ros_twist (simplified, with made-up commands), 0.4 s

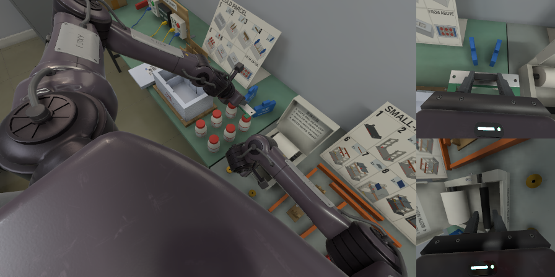R 438 80 87, 54 -21 -82, -80 17 -57, 31. L 584 300 166, 63 -14 -76, -21 -98 0, 49. Base. Camera 106 47 766, 36 32 -87, 67 -75 0

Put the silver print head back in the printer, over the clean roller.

right_twist: {linear: {x: 0.021, y: -0.139, z: 0.112}, angular: {x: -0.31, y: 0.10, z: 0.60}}
right_gripper: {position: 0.037}
left_twist: {linear: {x: -0.011, y: -0.026, z: -0.001}, angular: {x: 0.00, y: 0.00, z: 0.00}}
left_gripper: {position: 0.040}
cmd_vel: {linear: {x: 0.000, y: 0.000}, angular: {z: 0.000}}
